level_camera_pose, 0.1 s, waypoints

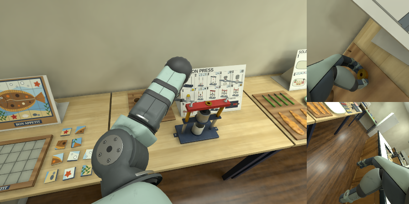R 447 370 -118, 0 100 0, 100 0 0, 81, tips 13 -8 103, 20 86 105, 5 88 106, -9 34 55. L 79 673 618, -1 100 0, 17 0 -99, 23, tips 13 -21 105, 20 -57 105, 5 -56 105, -9 -34 50. Base. Head 65 46. Camera 1553, 0 73 69, 100 0 0
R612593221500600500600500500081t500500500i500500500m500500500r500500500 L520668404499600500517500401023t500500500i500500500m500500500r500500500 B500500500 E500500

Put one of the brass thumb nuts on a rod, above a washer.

R612593221500600500600500499081i500502500 L529643393500600500517500401008t501490497i499506499m500504499r500498497 E499500
